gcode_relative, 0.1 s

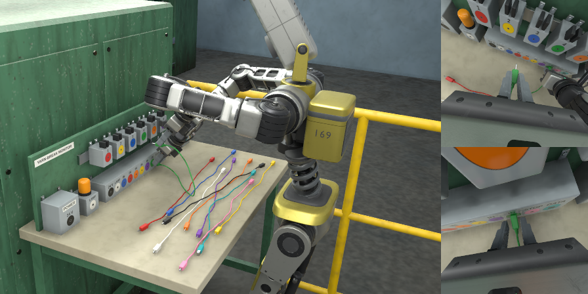R 595 -135 44, 59 1 -81, 1 -100 0, 26. L 489 18 204, 58 10 -81, 16 -99 0, 13. Base. Camera -263 1305 809, 35 -85 -38, -91 -40 6

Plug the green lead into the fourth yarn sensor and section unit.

T1 G91 G1 X-0.4 Y0.0 Z0.8
T2 G91 G1 X0.0 Y0.0 Z0.0 A0.0 B0.0 C0.0 S0.0
